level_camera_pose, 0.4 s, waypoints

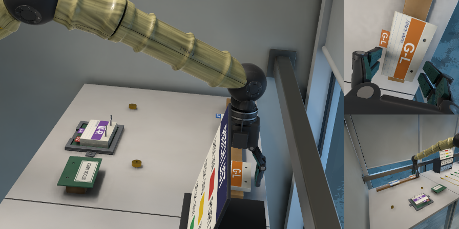R 189 650 1175, 0 100 -1, 99 0 -13, 91. Base. Camera 698, 2 39 92, 100 -6 0
R547663544500600499599500487091 B500500500

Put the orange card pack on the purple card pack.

R547662544500600499599500487069 B501500500
